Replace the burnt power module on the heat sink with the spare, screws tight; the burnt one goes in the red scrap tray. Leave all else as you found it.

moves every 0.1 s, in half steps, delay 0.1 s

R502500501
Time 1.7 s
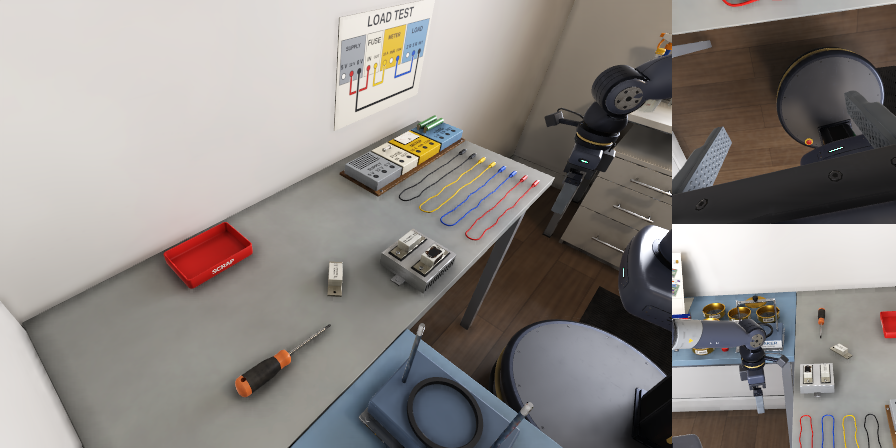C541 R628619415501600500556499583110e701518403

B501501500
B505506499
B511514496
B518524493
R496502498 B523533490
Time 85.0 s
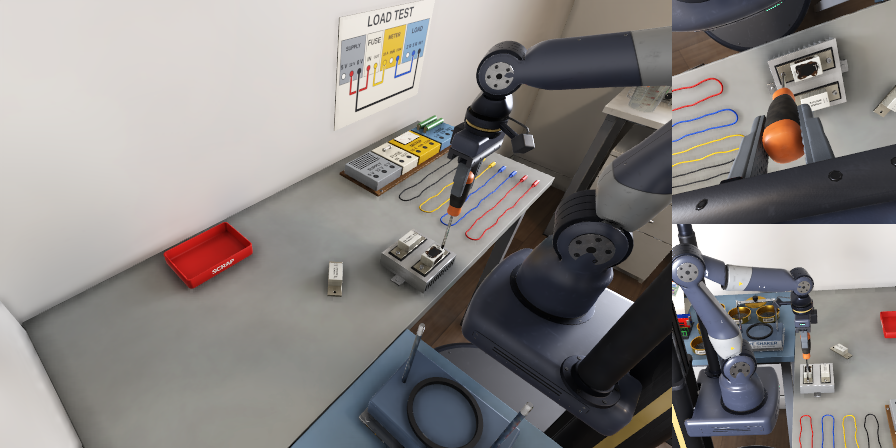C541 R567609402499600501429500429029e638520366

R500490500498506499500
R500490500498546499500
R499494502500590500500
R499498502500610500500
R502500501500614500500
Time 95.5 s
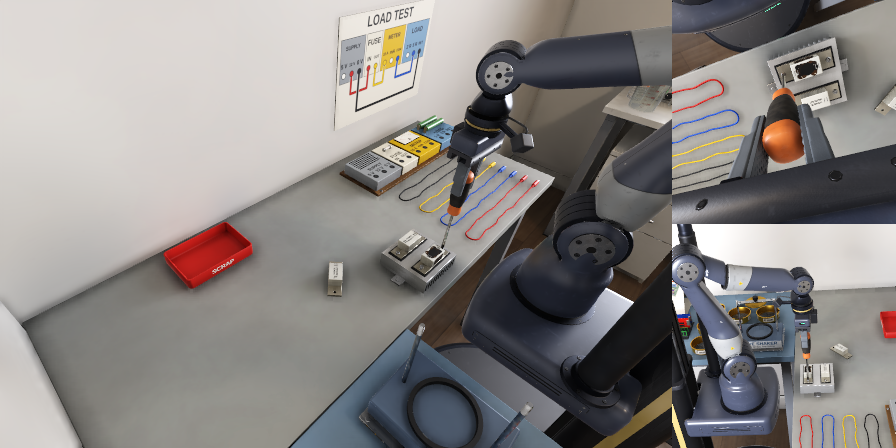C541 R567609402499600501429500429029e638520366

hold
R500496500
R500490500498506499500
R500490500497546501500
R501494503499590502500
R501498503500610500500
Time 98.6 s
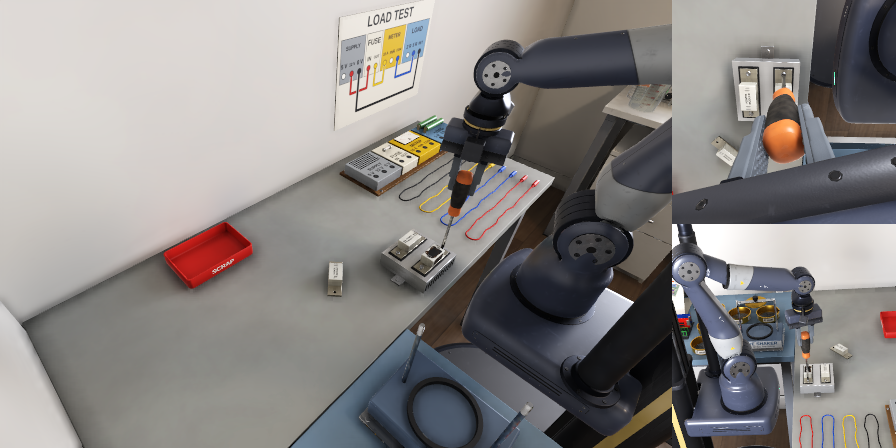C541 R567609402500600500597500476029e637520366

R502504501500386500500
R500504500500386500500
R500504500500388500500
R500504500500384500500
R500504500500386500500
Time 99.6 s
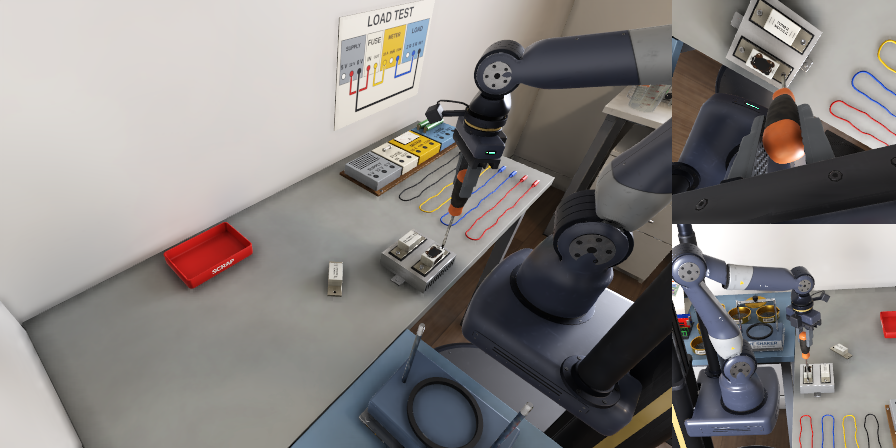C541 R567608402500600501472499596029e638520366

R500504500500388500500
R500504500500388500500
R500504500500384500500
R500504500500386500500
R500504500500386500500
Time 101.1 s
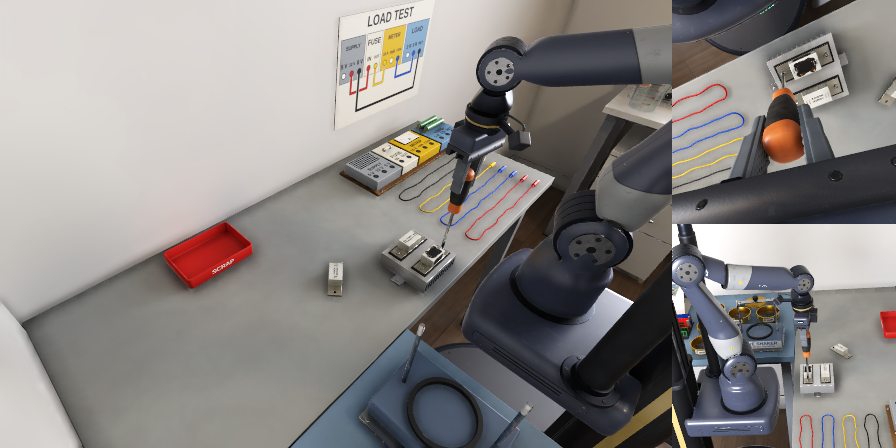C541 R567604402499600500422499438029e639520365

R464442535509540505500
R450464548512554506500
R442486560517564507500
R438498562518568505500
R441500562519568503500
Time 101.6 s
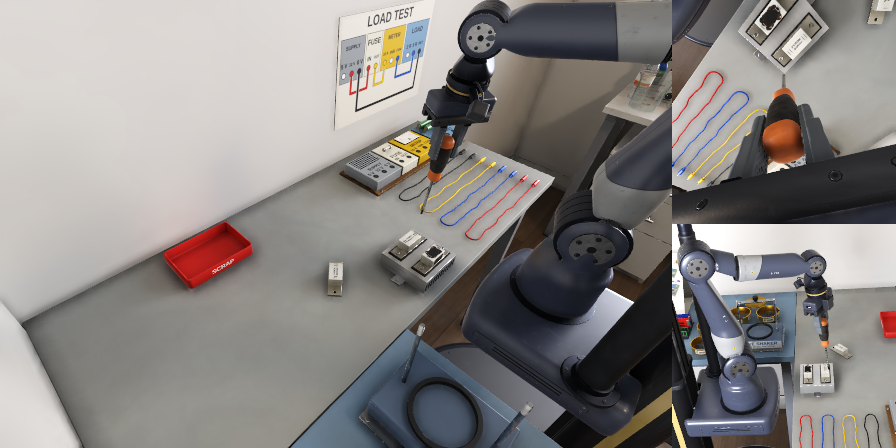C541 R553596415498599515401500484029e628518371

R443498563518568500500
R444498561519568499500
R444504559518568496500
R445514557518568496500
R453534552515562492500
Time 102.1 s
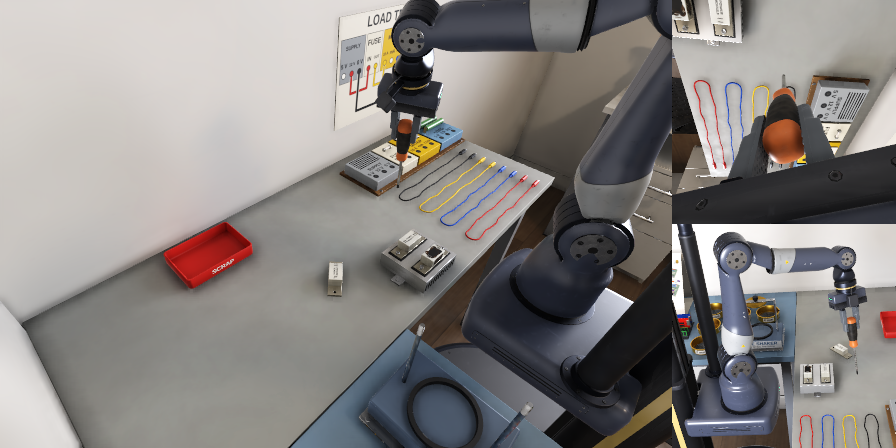C541 R538597432515595528412500547029e603519382

R458556546514556491500
R468580535510544494500
R479594523506530497500
R489588512503516499500
R495570504500506500500
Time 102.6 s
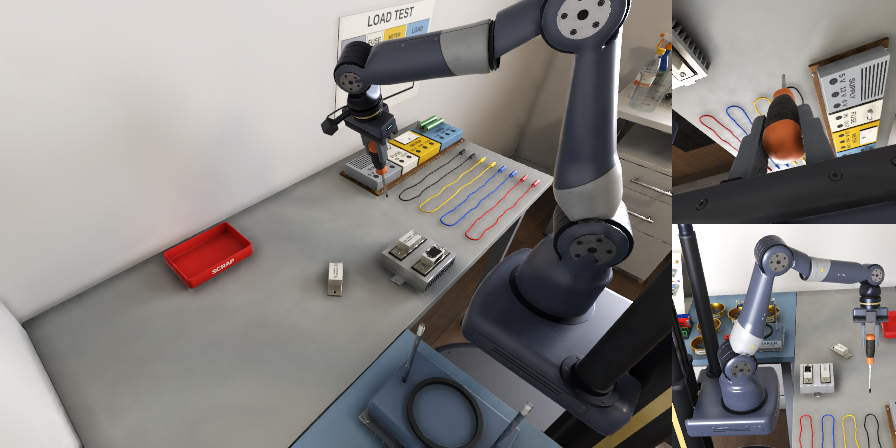C541 R529618440531591527434500575029e580527393

R491542491
R482526479499500502500
R472524472495500506500
R468530470489500512500
R468536470485500515500
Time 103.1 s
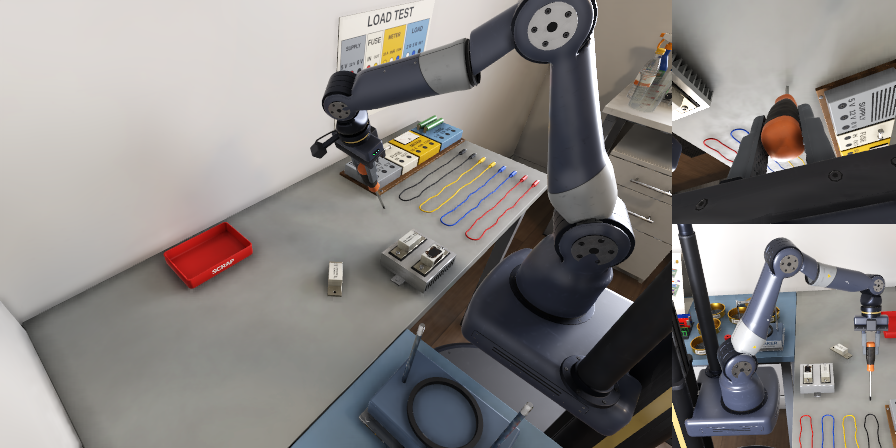C541 R523627435529592525435500576029e574530393

R468540470484500519500
R468546470482500522500
R468548470480500521500
R471550474480500521500
R472554476481500524500
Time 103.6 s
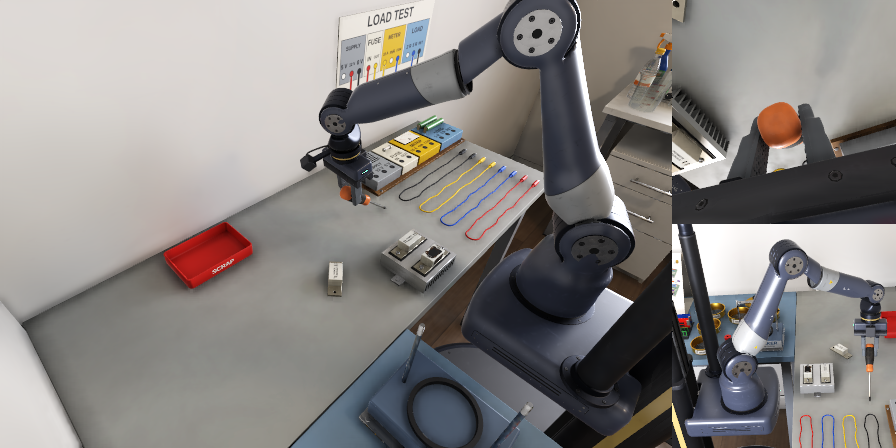C541 R514639428513599511435500576029e571533395

R477556479483500520500
R481556481485498517500
R485554485489498512500
R489550490494500508500
R495544493
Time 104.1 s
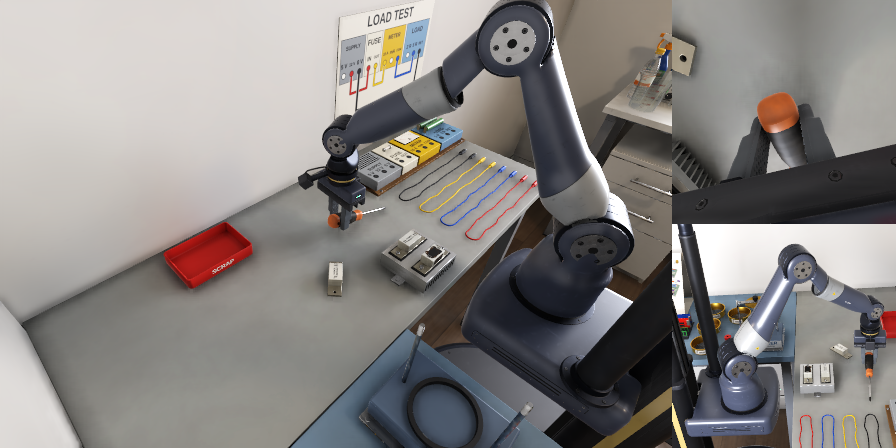C541 R509654423501600501434500575029e565538398

R498534495
R499520497
hold
hold
R502498501500500500500
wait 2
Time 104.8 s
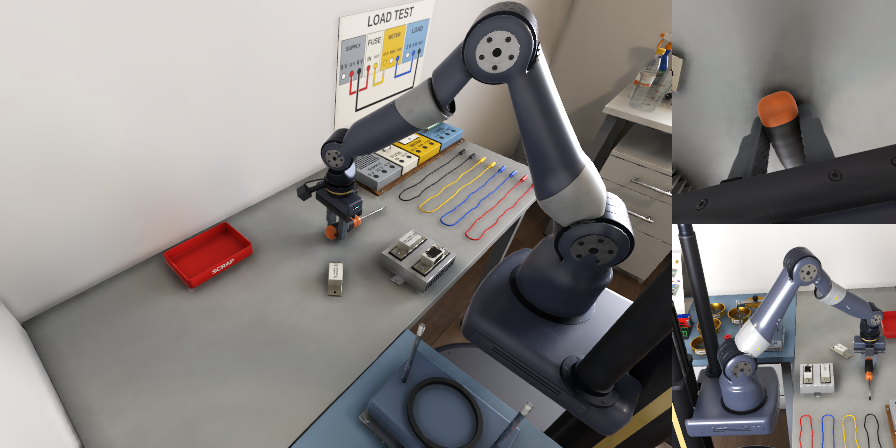C541 R508659423501600501434500576029e563540399

hold
R502498501500500500518
hold
hold
hold
hold
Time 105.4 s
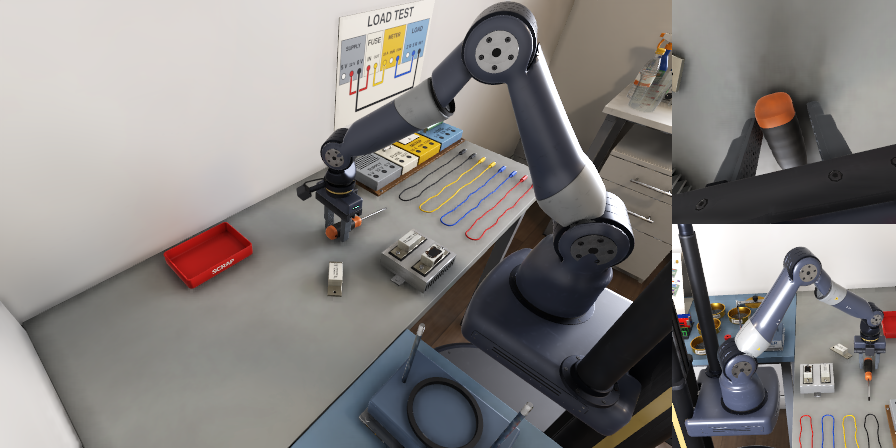C541 R508659423501600501435500576047e563540399

hold
hold
hold
R504498497499500502500
R504498497498500504500
hold
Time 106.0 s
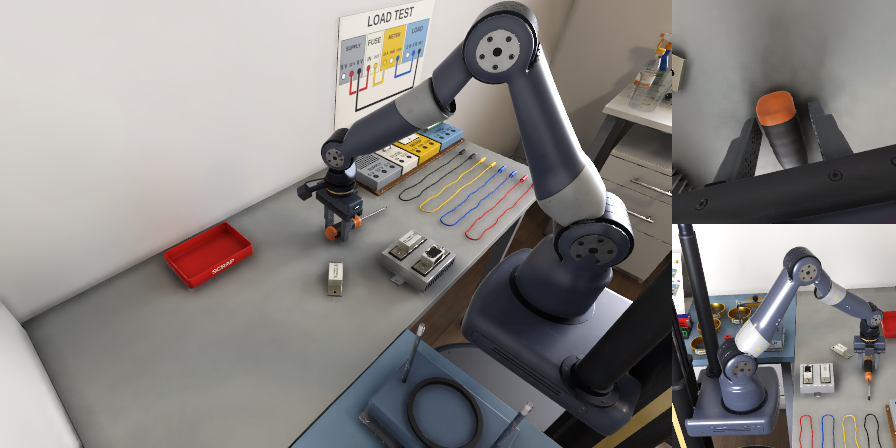C541 R509659422500600500434500575047e563540399

hold
R503478499
R505452498
R514422490
R530408477
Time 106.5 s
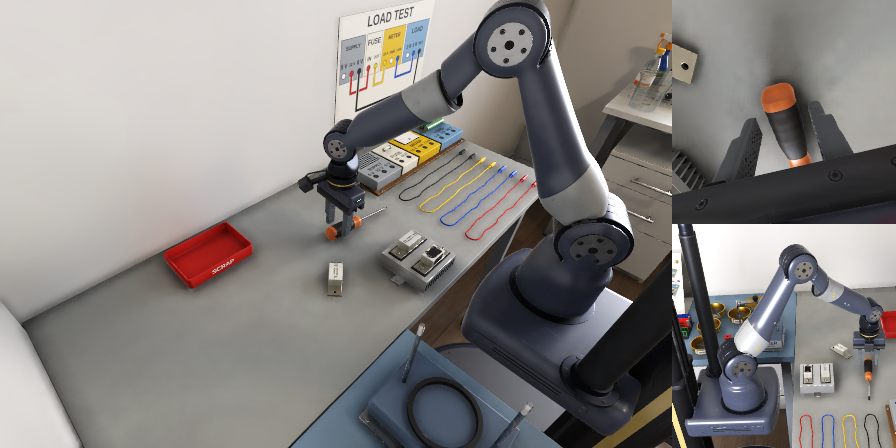C541 R510649422500600500435500576047e569535397

R556416457500496500500
R581440441500494500473
R593468429498494499500
R601488424498496499500
R601500424501496498500
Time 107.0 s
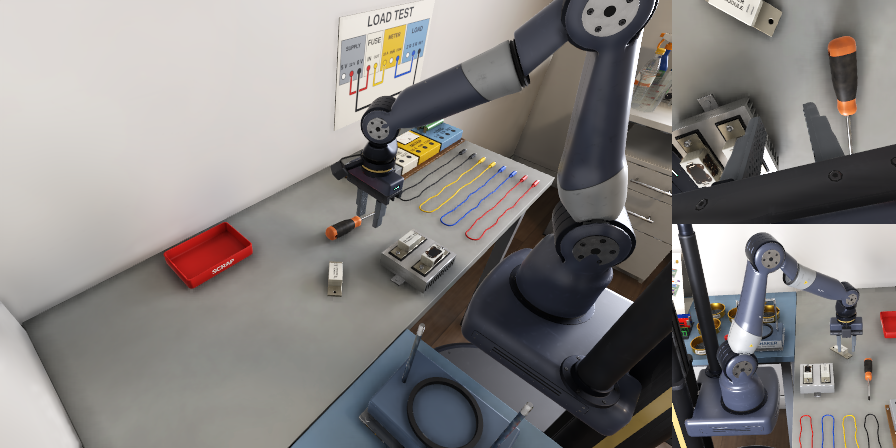C541 R530636405499600500432499573029e591522385

R598502425501494498500
R594508427498494499500
R584516438498496499500
R555528459498498499500
R528536481
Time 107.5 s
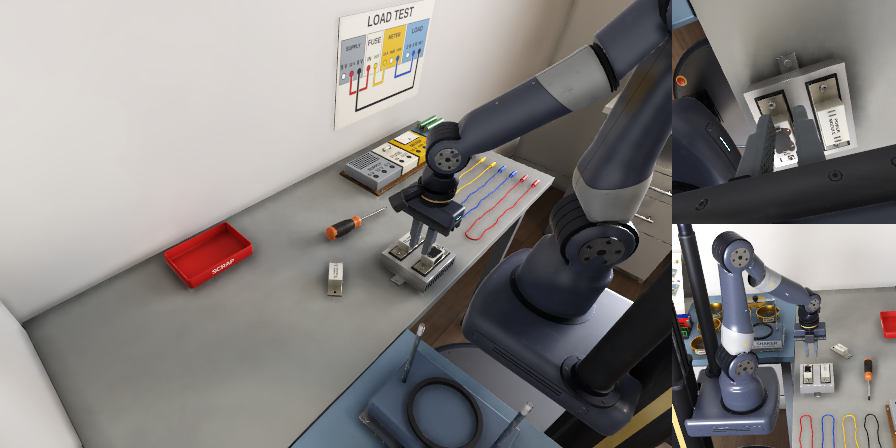C541 R553639388499600501429499570020e608518378

R509526496
hold
hold
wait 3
R499500502
hold
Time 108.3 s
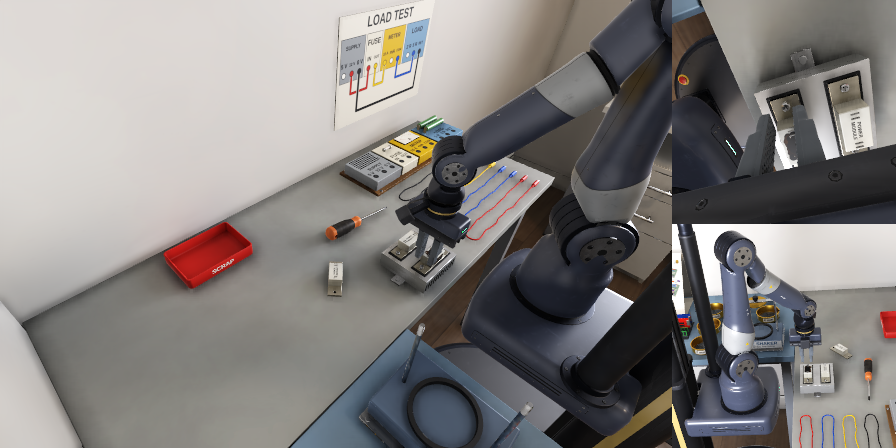C541 R554643388500600500429500570020e605518378

R499500502
R500500500
hold
R502502501
R502510501500506500500
R500520500500514500500
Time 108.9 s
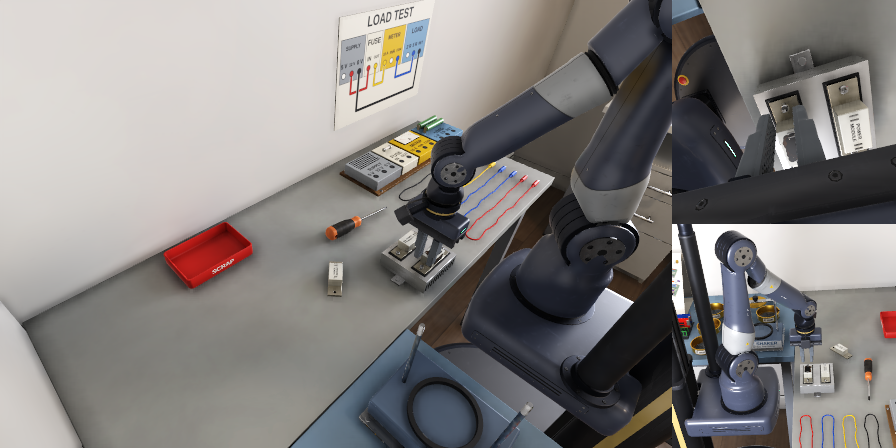C541 R553643388500600500429500570020e604518378

R500526500500512500500
R500526500
R500516500
hold
hold
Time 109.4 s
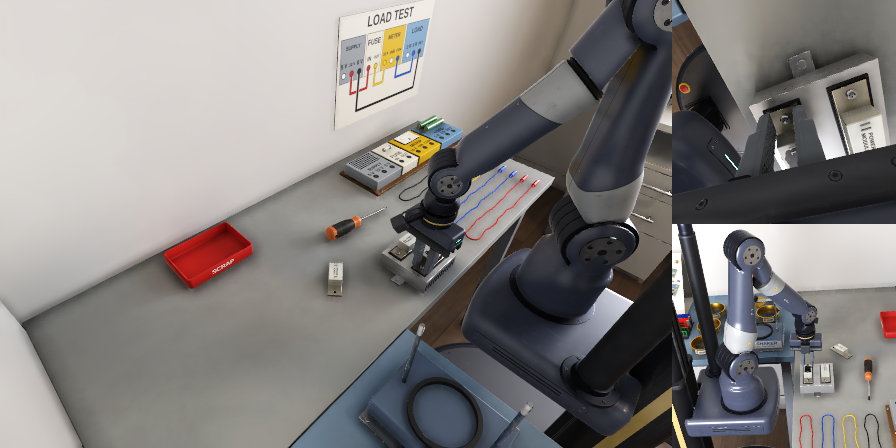C541 R553649387500600500434500575020e598520379

R502498501500502500480
hold
hold
hold
hold
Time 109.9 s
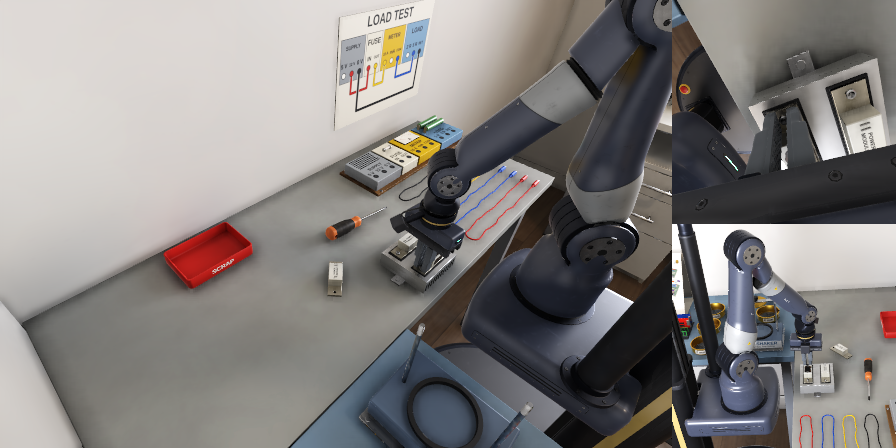C541 R553649388500600500434500575008e599520379

hold
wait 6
R503498499500474500500
R503492499500452500500
R503474499500464500500
R498456499500486500500
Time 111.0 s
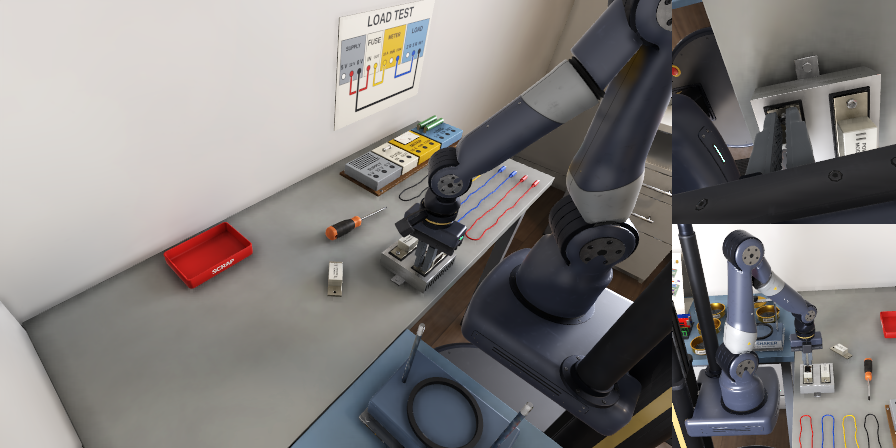C541 R553646387500600500419500559008e601519379

R478436495500490500500
R455430490500482500500
R427450484500472500500
R406480481500464500500
R394496479500460500500
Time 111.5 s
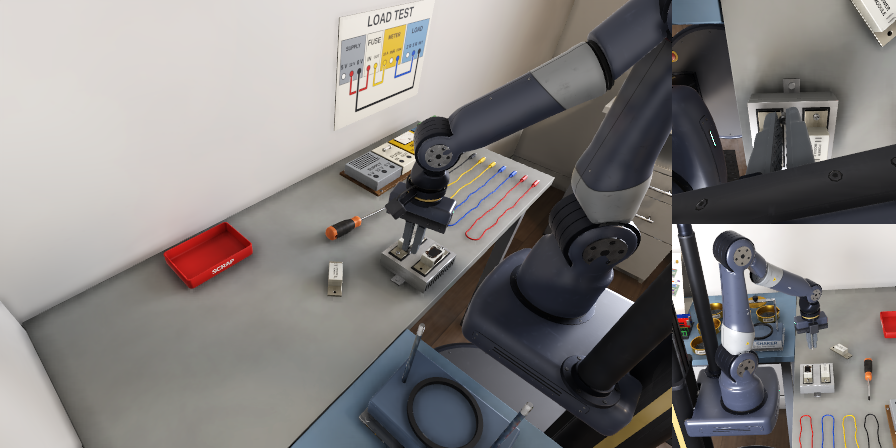C541 R538633384500600501409500541008e601519377

R395500477499460502500
R398510476499460502500
R405522480499464502500
R422548484499470502500
R447568488499480502500
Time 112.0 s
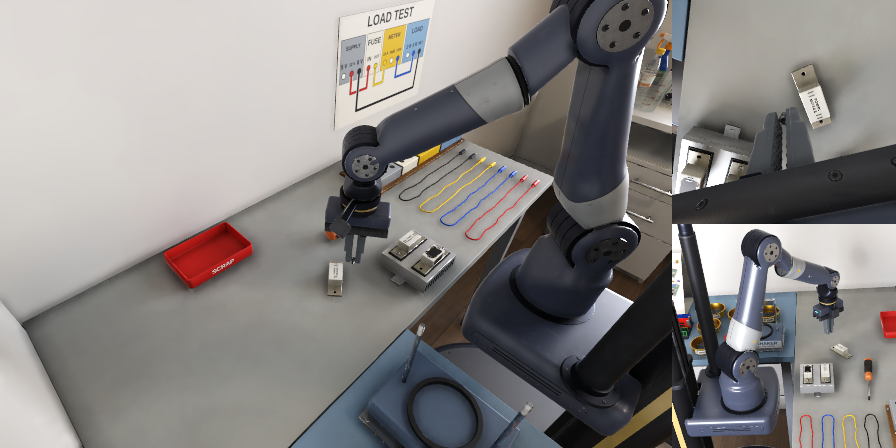C541 R511639378500600500400500507008e577527377

R473566495499490502500
R491546500499496502500
R502524501
hold
R502498501502500501500
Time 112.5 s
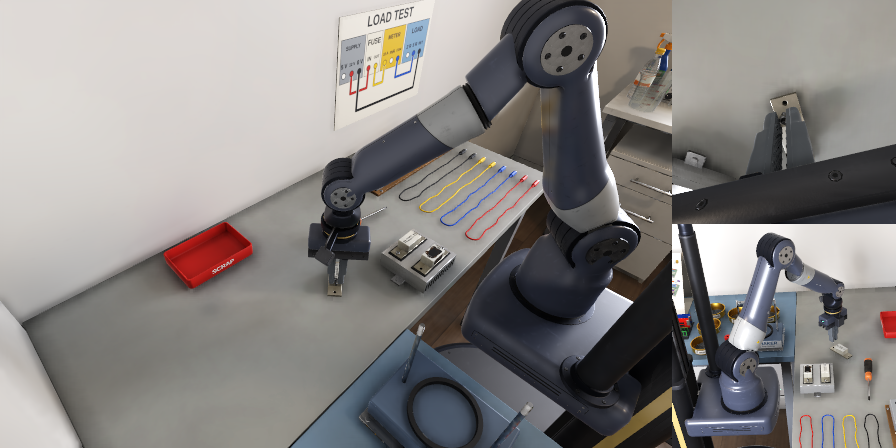C541 R508650378500600500400500502008e568532377

hold
hold
R500512500
R500526500
R502530501
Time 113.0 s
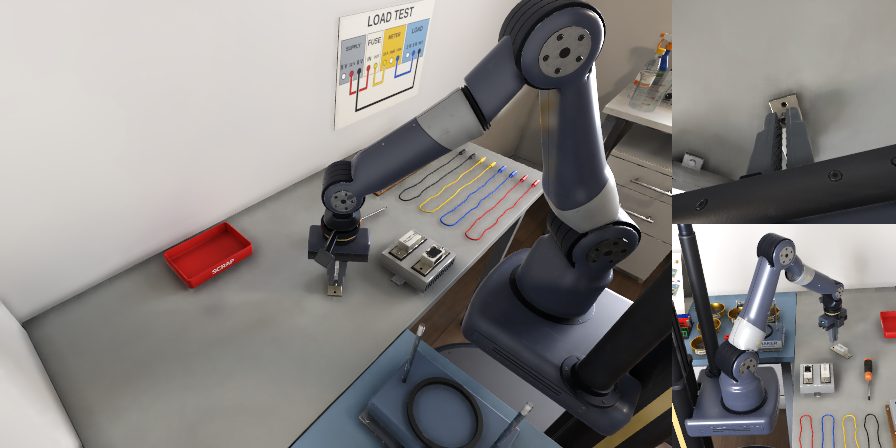C541 R507652378500600500400500502008e567533376

R502524501
R502518501
R502512501
R502506501
hold
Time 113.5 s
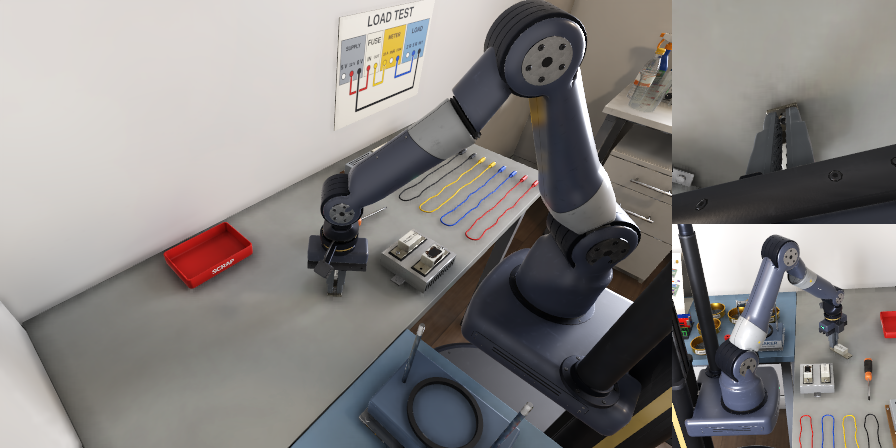C541 R507657378500600500400500502008e564535376

hold
hold
R502498501500502500511
hold
R502498501500500500500
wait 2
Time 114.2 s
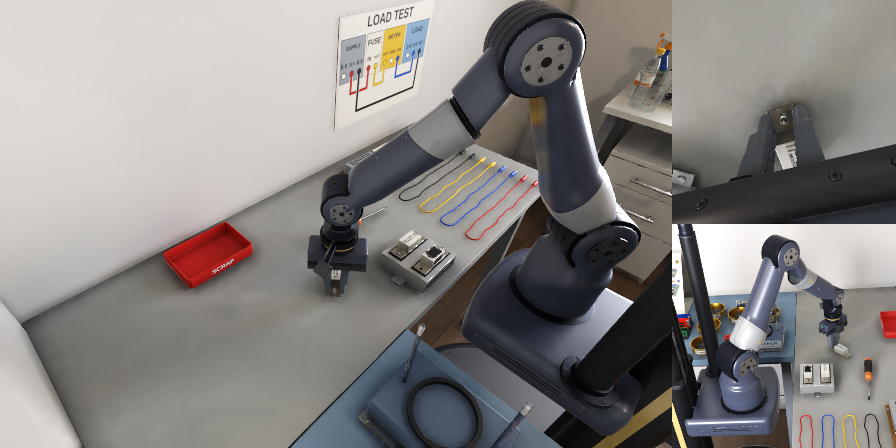C541 R507657378500600500400500503019e564535376

hold
R502478501
R504452500
R517424507500506500500
R534412513500512500500
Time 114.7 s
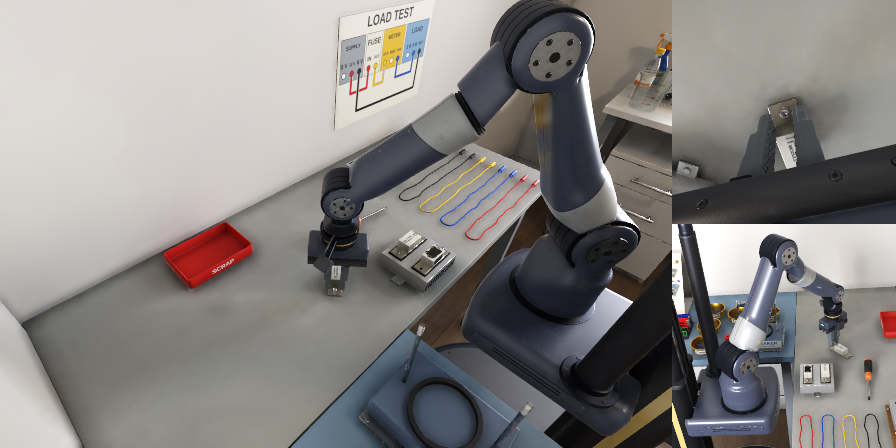C541 R508650378500600500400500503019e570531377

R561426525500522500500
R587450536500530500500
R601474544498536499500
R606492544498538499500
R606500544500538500500
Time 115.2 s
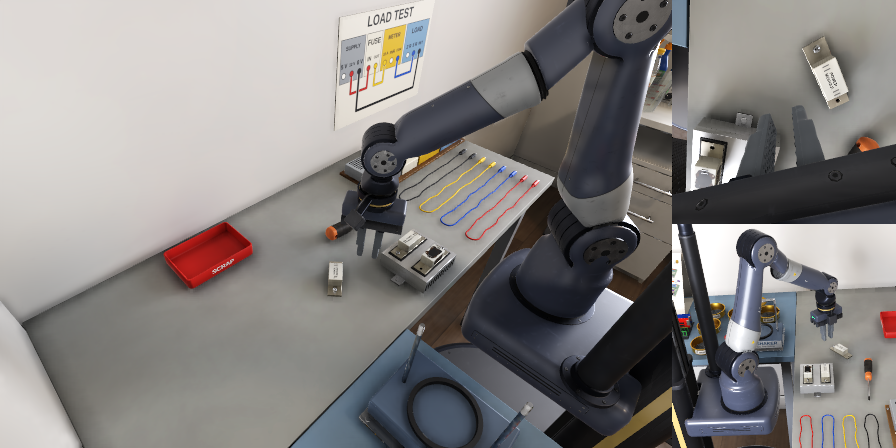C541 R528636386500600500404500528019e593521379

R607500547500538500500
R603500545501536498500
R604500543501536498500
R598506542501536498500
R588514539501532498500
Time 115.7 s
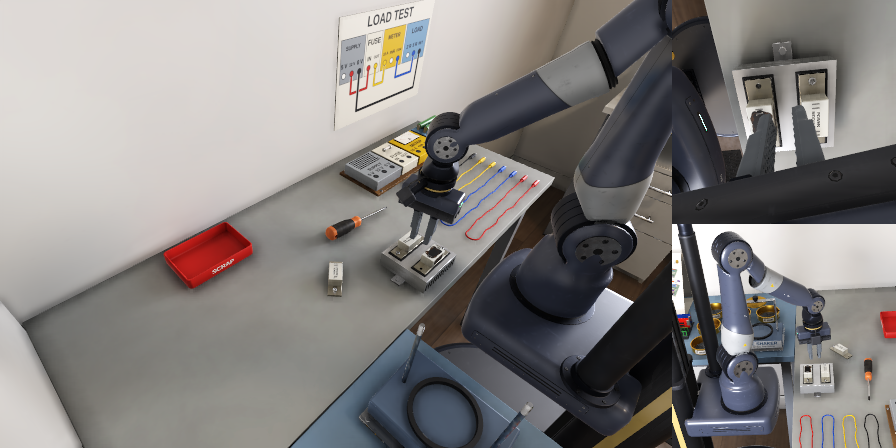C541 R557636398499600500420500560019e614517377

R557528525501520498500
R528534512
R507524504501502498500
hold
hold
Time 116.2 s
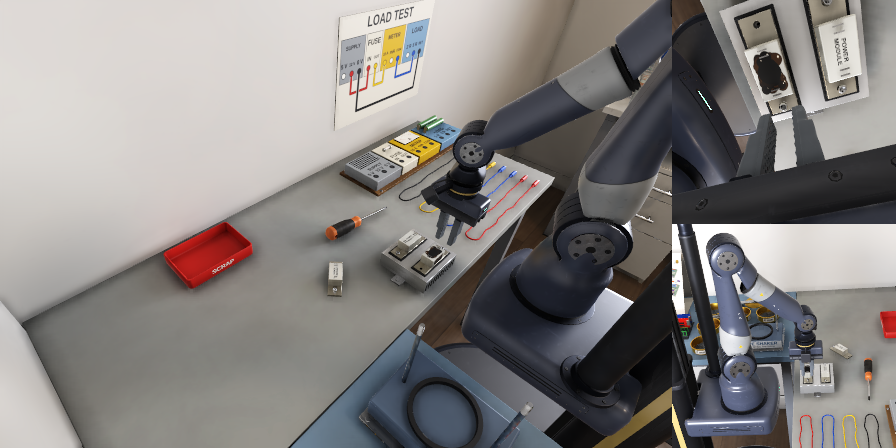C541 R567642402500600500428500570019e613517378

hold
hold
R500512500500510500500
R500522500500516500500
R500528500500514500500
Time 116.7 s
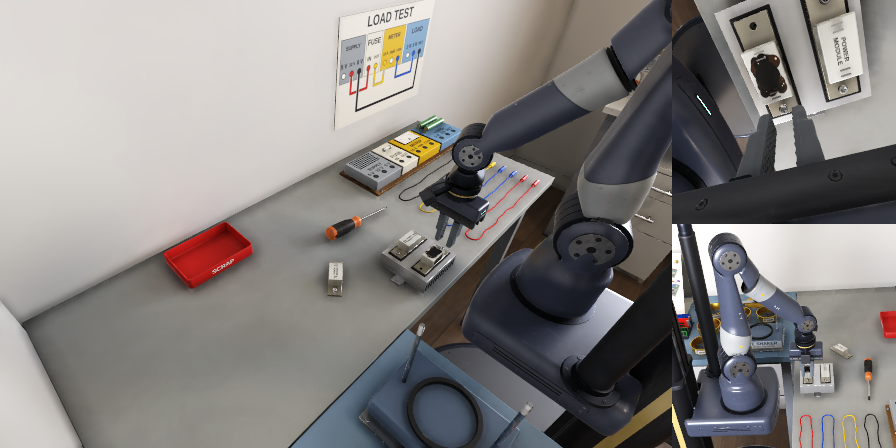C541 R567645402500600500433500574019e611518380

R500528500
R502520501
R502506501
hold
R500498500499500502482
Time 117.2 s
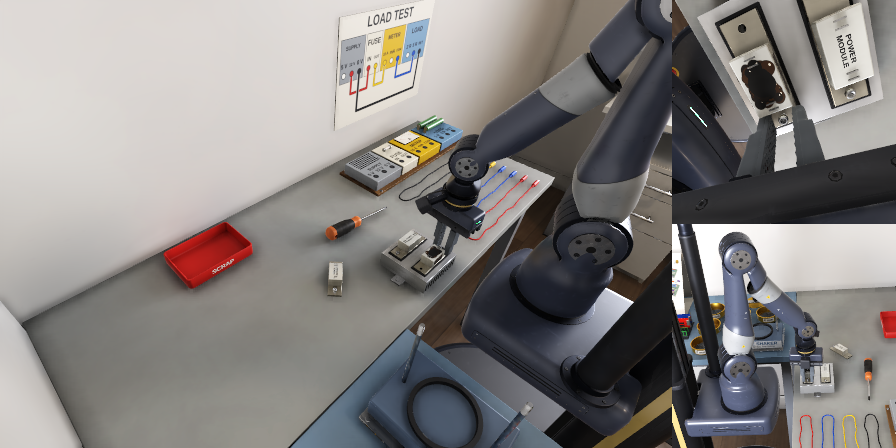C541 R567649402500600500435500576019e606518382

hold
R502500501
hold
hold
hold
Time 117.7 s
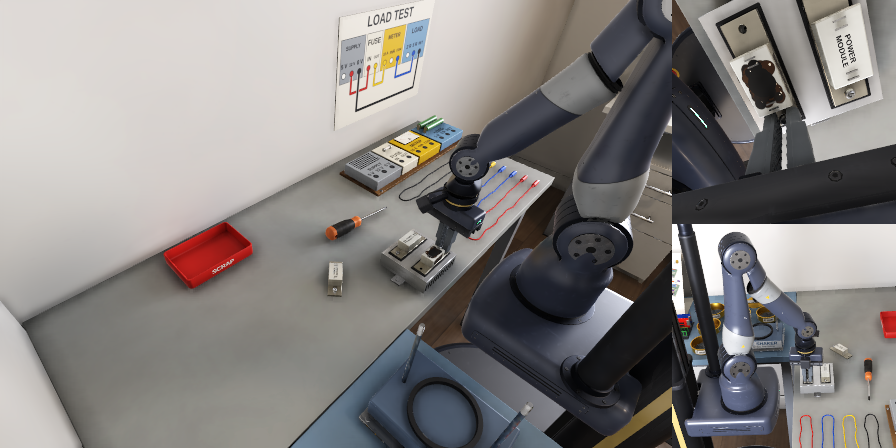C541 R567649402499600500435500576008e607518382

R500498500501476498500
R500492500501454498500
R500476500500466500500
R499456502499490502500
R487436500499516502500
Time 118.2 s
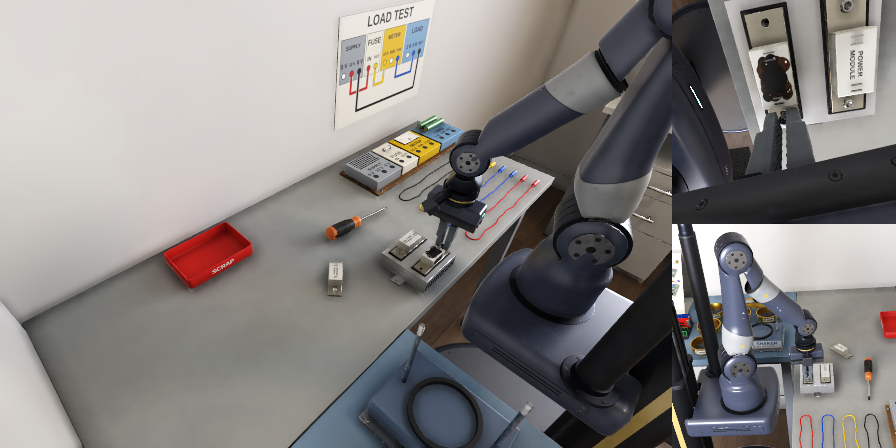C541 R567644402500600500420500560008e612518379

R471428499500536500500
R453448496500558500500
R439480495498576499500
R432496496498582499500
R432500496500584500500
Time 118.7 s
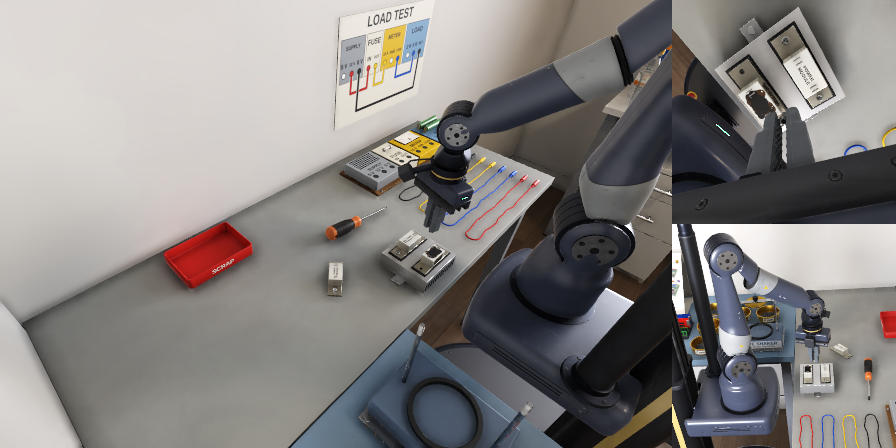C541 R553633401500600500465500594008e611518378

R433500494499584502500
R433500494499584502500
R433500494499586502500
R435500495499586502500
R434500497499584502500
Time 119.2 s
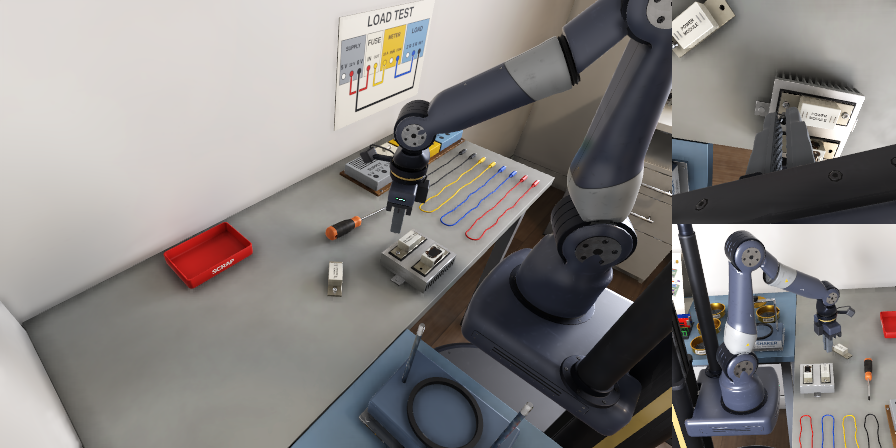C541 R535633400500600500542500591008e597520382

R432500496499584502500
R435498495499584502500
R435500495499584502500
R435508495498584499500
R439520495498578499500
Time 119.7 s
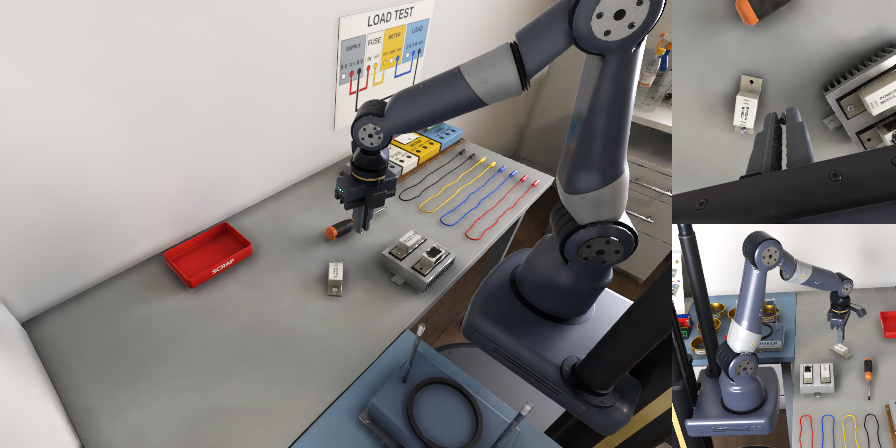C541 R516634398500600500594500535008e582525384

R450546496499564502500
R467568499501546503500
R482566500501526503500
R496548500
R502524501500502500500
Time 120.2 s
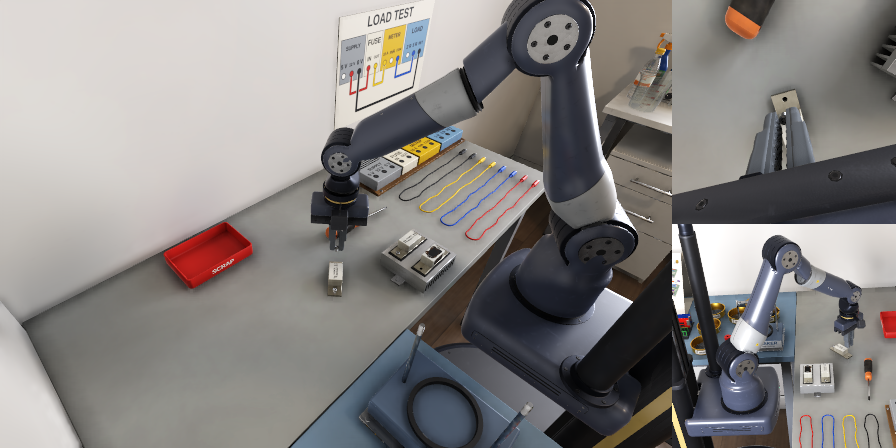C541 R508648398500600500600500498008e569532385

hold
hold
hold
hold
R503514499
R504528497500498500500
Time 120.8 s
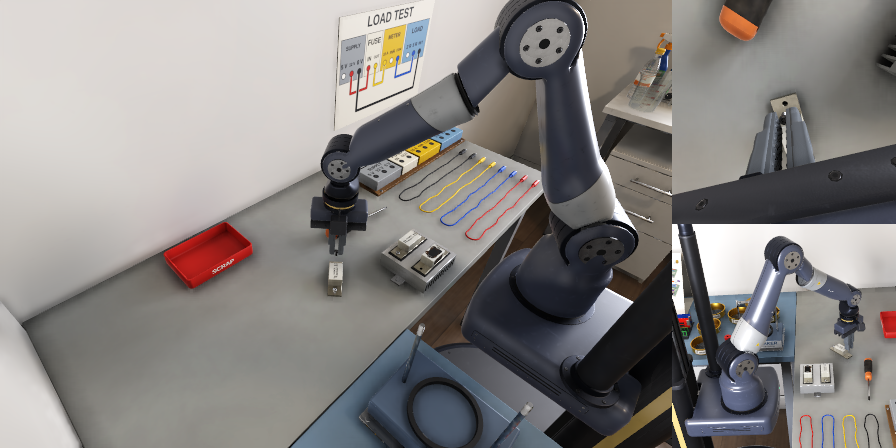C541 R508650398500600500600500498008e568533386

R504530497
R503524499
R502518501
R502512501
hold
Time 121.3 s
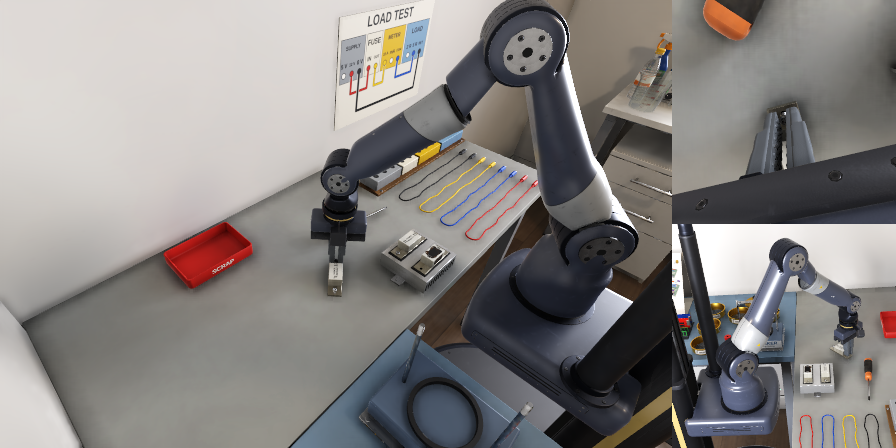C541 R508657397500600500600500499008e564536386

hold
hold
R502498501500500500511
hold
hold
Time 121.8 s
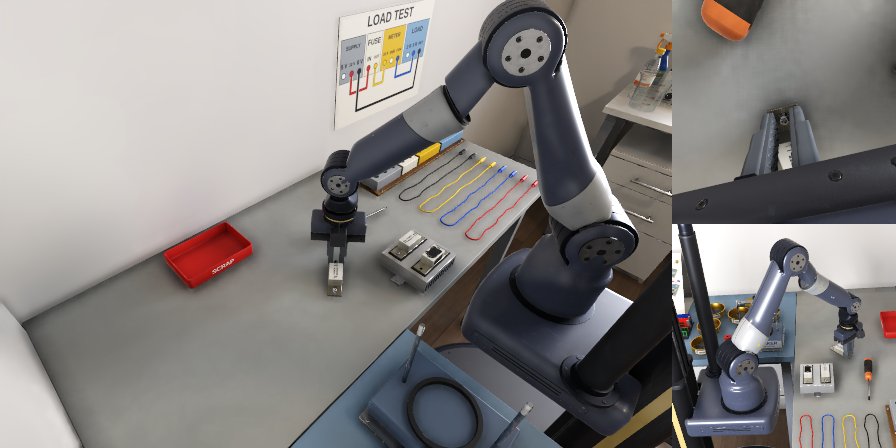C541 R508657397500600500600500499019e564536386

hold
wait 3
R504476502499500502525
R506450501
R519424499500506500500
R538410497500516500500
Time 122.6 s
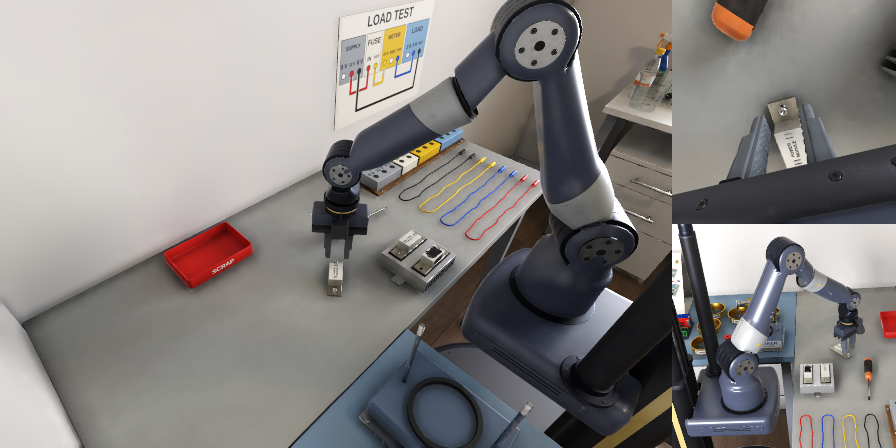C541 R509648397500600500600500497039e570531385

R567424497500528500500
R594450497500538500500
R607478495500544500500
R611492495498546499500
R613498496498546499500
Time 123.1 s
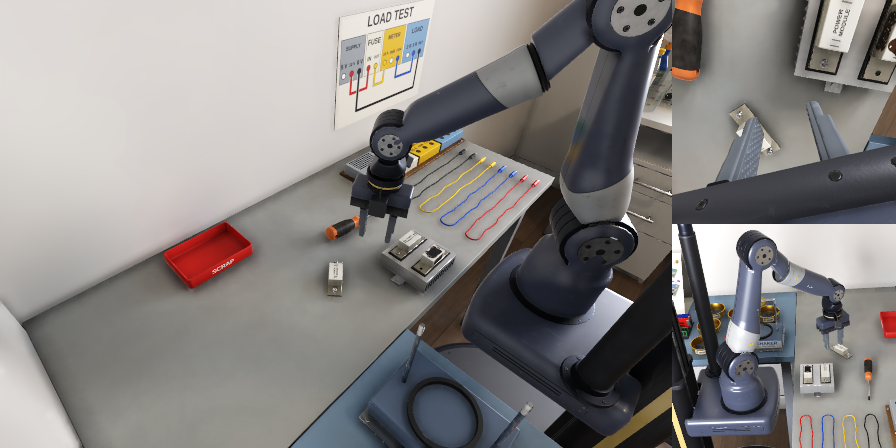C541 R533636396499600500593501463044e595521381

R613500496501546498500
R607504495501544498500
R594510497498538499500
R564524498498526499500
R530532500501512498500
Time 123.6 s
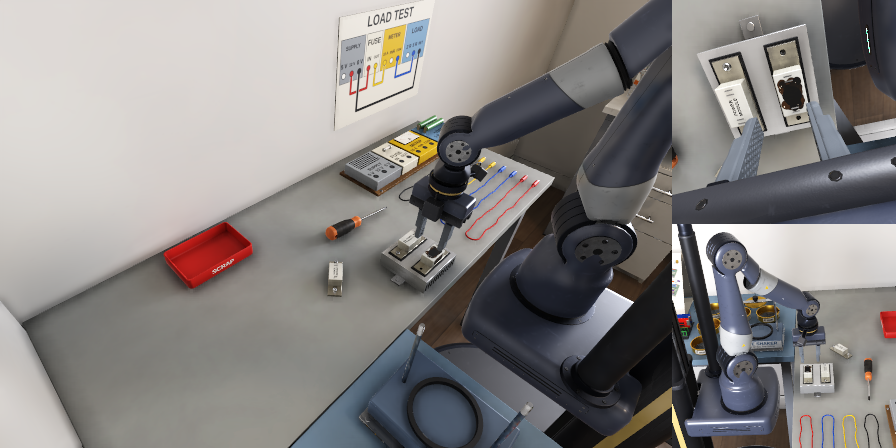C541 R559639395499600500573500432044e613517377

R511524501501504498500
hold
hold
hold
hold
R499514502
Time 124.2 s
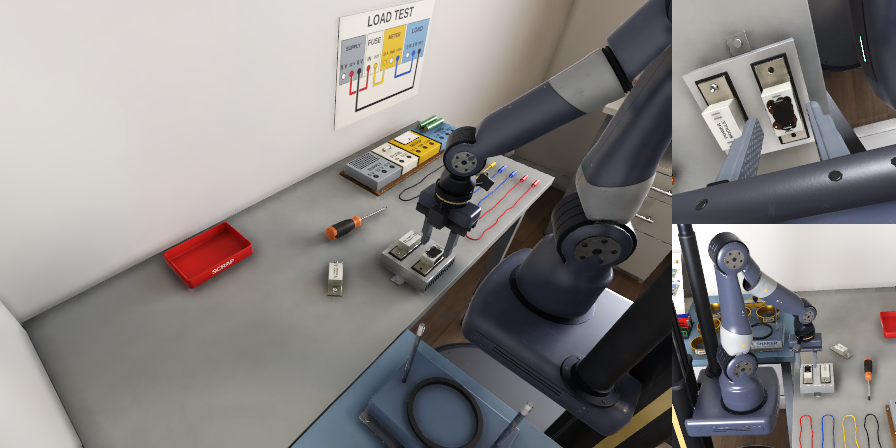C541 R560642395500600500572500431044e611518378

R499528502
R499532502
R499528502
R499516502
hold
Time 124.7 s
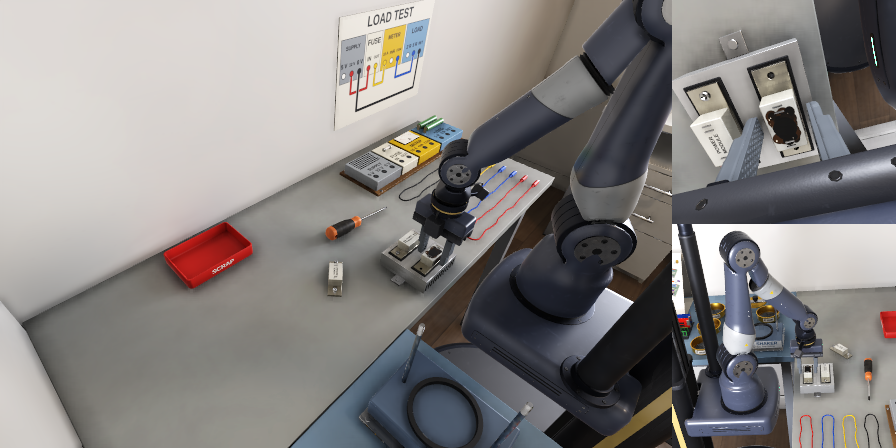C541 R560649395500600500572500431044e603519381

hold
R502500501500500500460
R502500501500500500460
R502500501500500500460
hold
hold
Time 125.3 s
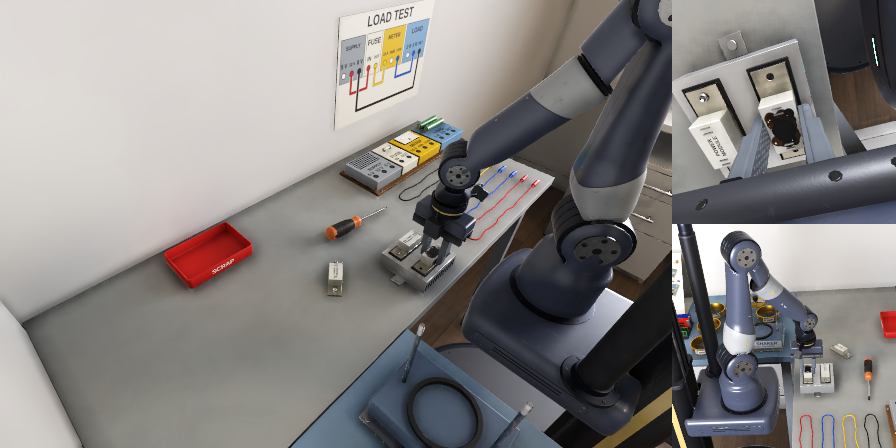C541 R560649395500600500572500431029e603519381

hold
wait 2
R500476500
R491452500
R461444502501498503500
R425450506503494504500
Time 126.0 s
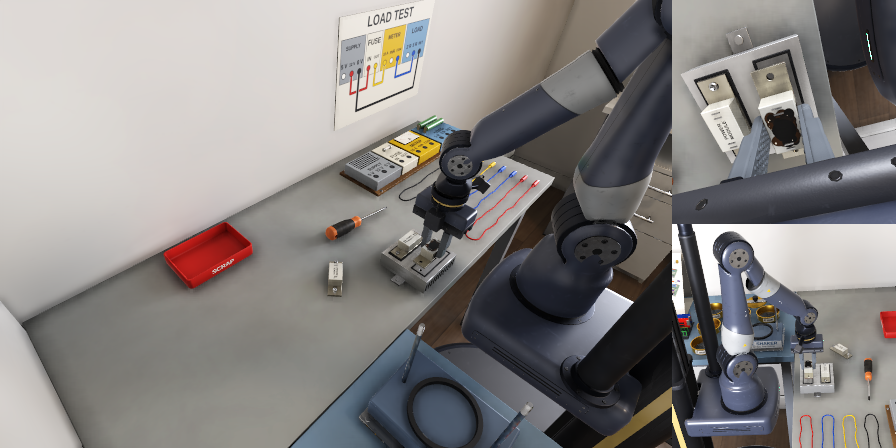C541 R556641395499600501572501431028e609518379

R397468507504490505500
R383488509504490505500
R378498509503490506500
R375500510503490506500
R376500508505490507500
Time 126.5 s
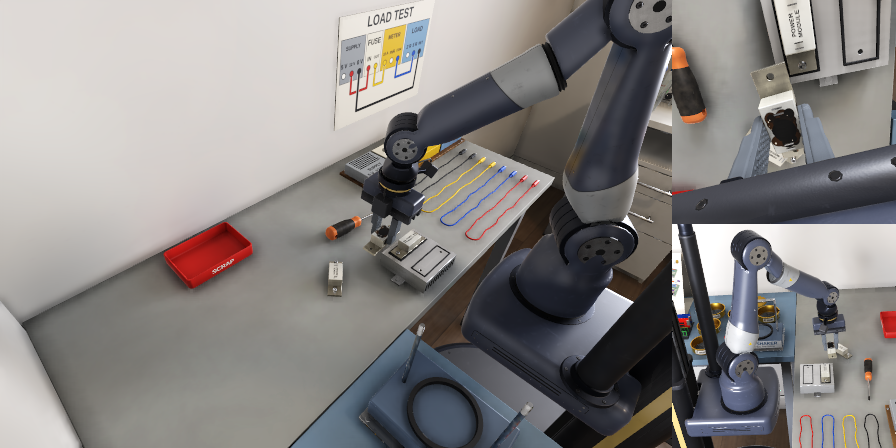C541 R525637397495600504578506438028e589522382

R376500508505490507500
R378498509503490508500
R375498510503488508500
R374498509505488507500
R376498508505490507500
